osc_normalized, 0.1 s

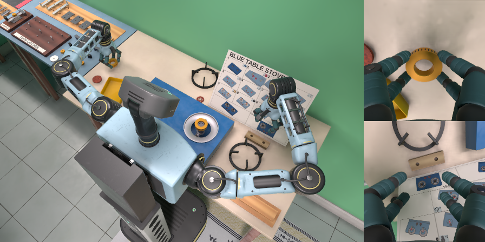R 444 -257 166, -1 0 -100, 25 97 0, 50, tips 19 -33 131, 19 33 131, -19 33 131, -19 -33 131. L 395 604 43, 0 1 -100, 100 1 0, 37, tips 19 26 131, 19 -27 131, -19 -28 131, -19 27 131. Base. Camera -208 -353 1120, 41 34 -85, 60 -80 -3

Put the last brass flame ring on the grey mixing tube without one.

[0.000, 0.000, 0.000, 0.000, 0.000, 0.000, 0.11, 0.000, 0.000, 0.000, 0.000, 0.000, 0.000, 0.000, 0.000, 0.000, 0.000, 0.000, 0.000, -0.027, -0.130, 0.049, -0.006, -0.003, 0.000, 0.60, 0.000, 0.000, 0.000, 0.000, 0.000, 0.000, 0.000, 0.000, 0.000, 0.000, 0.000, 0.000, 0.000, 0.000, 0.000]
